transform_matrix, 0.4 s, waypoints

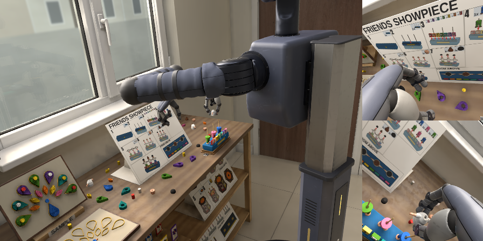R 551 -115 911, 1 2 -100, 90 44 1, 18, tips 15 31 124, 23 63 125, 6 65 125, -10 43 56, -22 42 51. L 511 169 969, -18 -28 -94, -59 -74 33, 44, tips 15 -17 124, 24 -77 126, 7 -76 126, -10 -40 66, -21 -39 60. Base. Camera -518 847 1443, 76 -54 -36, -60 -79 -10
right matrix: -0.436 0.900 0.005 0.551 0.900 0.436 0.020 -0.115 0.016 0.013 -1.000 0.911; gripper: 0.018; thumb: 0.015 0.031 0.124; index: 0.023 0.063 0.125; middle: 0.006 0.065 0.125; ring: -0.010 0.043 0.056; little: -0.022 0.042 0.051
left matrix: 0.789 -0.587 -0.182 0.511 -0.614 -0.740 -0.276 0.169 0.027 0.329 -0.944 0.969; gripper: 0.044; thumb: 0.015 -0.017 0.124; index: 0.024 -0.077 0.126; middle: 0.007 -0.076 0.126; ring: -0.010 -0.040 0.066; little: -0.021 -0.039 0.060
base: 0.000 0.000 0.000

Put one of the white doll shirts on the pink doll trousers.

right matrix: -0.165 0.986 -0.002 0.522 0.986 0.165 0.012 -0.082 0.012 0.000 -1.000 0.889; gripper: 0.003; thumb: 0.015 0.038 0.122; index: 0.023 0.059 0.124; middle: 0.006 0.060 0.124; ring: -0.010 0.043 0.055; little: -0.021 0.041 0.052
left matrix: 0.894 -0.412 -0.176 0.529 -0.447 -0.794 -0.412 0.298 0.030 0.447 -0.894 1.008; thumb: 0.015 -0.018 0.125; ring: -0.010 -0.040 0.065
